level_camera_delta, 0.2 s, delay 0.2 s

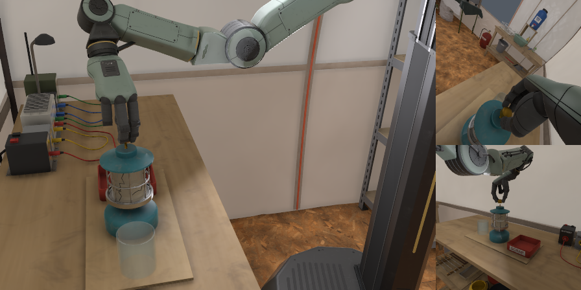R -194 439 897, 0 100 0, 39 0 -92, 19, tips 18 37 148, 30 75 150, 8 75 149, -14 51 67. Base. Camera 698, 1 46 89, 100 -2 0

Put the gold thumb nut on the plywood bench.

R524475505500526500485t500508498i499496499m500496499r500499501 B500500500
